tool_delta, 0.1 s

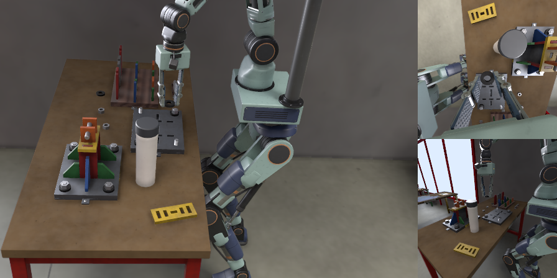R -47 813 1400, -1 100 0, -94 -1 -34, 36. Base. Camera 1839, 6 56 82, 99 -10 0

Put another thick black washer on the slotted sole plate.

R500500500500500500491 B486470499
